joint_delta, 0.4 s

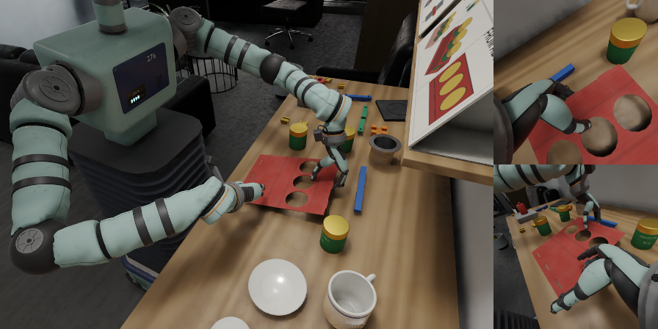R joints 49 54 -48 105 115 -59 43, 439 -72 70, -54 54 -64, 80 56 -20, 61, tips 13 -11 103, 13 89 104, 5 36 62. L joints 72 28 -49 63 92 -91 80, 606 57 41, -42 -33 -85, -89 -4 46, 36, tips 13 -15 104, 18 -63 105, 3 -63 105. Torso joints 213. Base. Camera 713 -519 606, -38 65 -66, 88 46 -5

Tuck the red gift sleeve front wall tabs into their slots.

R422476514461594477374499t500500500i500499500m500500500 L500500500499500500500501t500500500i500500500m500500500 B500500500
